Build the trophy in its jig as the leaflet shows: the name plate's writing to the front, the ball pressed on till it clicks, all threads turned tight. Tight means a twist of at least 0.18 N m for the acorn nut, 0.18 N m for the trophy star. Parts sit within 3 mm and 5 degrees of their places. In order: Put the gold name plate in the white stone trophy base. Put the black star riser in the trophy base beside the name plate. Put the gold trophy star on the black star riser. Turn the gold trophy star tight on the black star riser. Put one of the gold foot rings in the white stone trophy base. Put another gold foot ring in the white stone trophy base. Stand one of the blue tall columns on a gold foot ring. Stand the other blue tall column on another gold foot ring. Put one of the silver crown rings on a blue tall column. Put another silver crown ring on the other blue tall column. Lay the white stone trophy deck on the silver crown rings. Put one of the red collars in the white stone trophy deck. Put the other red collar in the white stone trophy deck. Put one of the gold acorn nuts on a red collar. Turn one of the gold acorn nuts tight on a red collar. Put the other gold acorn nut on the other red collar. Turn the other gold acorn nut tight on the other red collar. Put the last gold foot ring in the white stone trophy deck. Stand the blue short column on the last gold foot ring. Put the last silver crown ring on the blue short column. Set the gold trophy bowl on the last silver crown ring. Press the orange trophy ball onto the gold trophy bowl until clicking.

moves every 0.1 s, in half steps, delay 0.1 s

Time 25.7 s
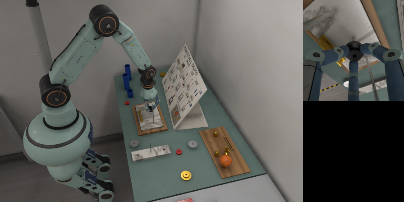C542 R487730492501600497565497424025t500483646i519511647m481511647e448591474

R500506507499500498500
R502506506497502499500
R501508504
R499510503
R501508502
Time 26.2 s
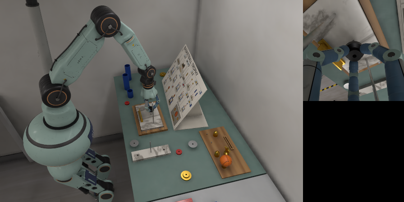C542 R488732494502600495564495423025t500483646i519511647m481511647e449593476

R501508502
R500508500
R500508500
R500510500
R500510500
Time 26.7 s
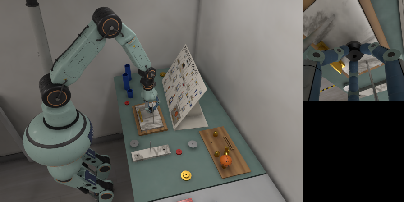C542 R488734494502600495564495423025t500483646i519511647m481511647e450595477

R500508500
R500508500
R500506500
hold
hold
